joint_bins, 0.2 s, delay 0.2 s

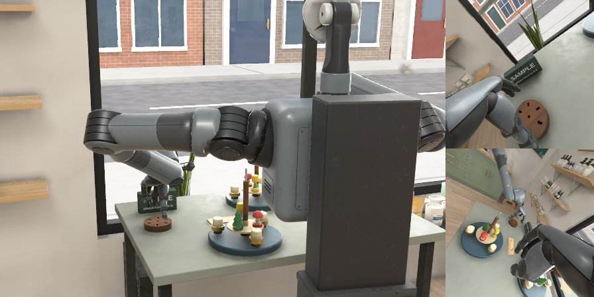R joints 51 62 -32 122 95 -72 -10, 504 -78 275, 1 3 -100, 27 96 3, 22, tips 17 27 124, 25 66 124, 6 66 125, -13 40 66. L joints 48 83 -77 110 35 -47 84, 587 355 61, 0 -1 -100, -96 -29 1, 96, tips 17 13 122, 29 -106 123, 6 -107 124, -13 -40 67. Torso joints 677. Base. Camera -1097 447 670, 96 -17 -24, -17 -98 1

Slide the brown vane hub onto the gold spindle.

96 168 160 136 153 141 123 60 128 128 128 128 128 128 128 128 128 128 128 128 129 129 128 129 129 127 127 255 128 128 128 128 128 128 128 128 128 128 128 128 125 128 128 128
